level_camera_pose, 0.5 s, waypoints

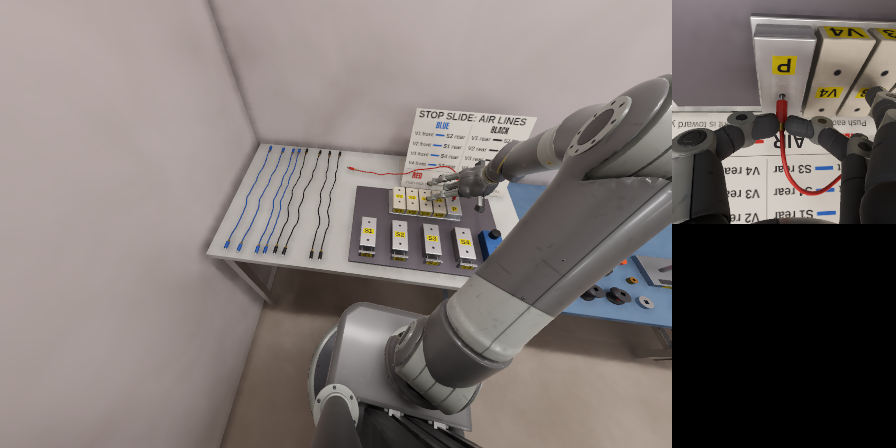R 451 645 552, -1 92 40, -99 -7 13, 5, tips 0 -17 159, 30 95 176, 0 11 161, -30 95 176. Base. Head 13 57. Camera 1547, 0 84 54, 100 0 0
R613661388499592540401493513005t500500500i500500500m500500500r500500500 B500500500 E500500

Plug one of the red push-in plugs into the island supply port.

R612662386501598519401498514000t500519488i500499500m500471478r500499500
